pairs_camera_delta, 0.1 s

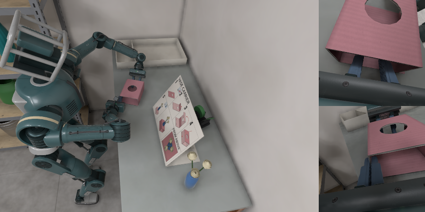R -254 -52 1331, 15 -55 82, 98 16 -7, 2. L -169 -136 1441, -17 98 -1, -98 -17 8, 30. Base. Camera 1018, 6 -66 -75

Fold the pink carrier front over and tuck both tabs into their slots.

R: position x=+1 y=+0 z=-1 rotation rx=-0.4 ry=-0.7 rz=+0.0 grip=-2 | L: position x=-2 y=+4 z=+7 rotation rx=+0.7 ry=-0.1 rz=+0.1
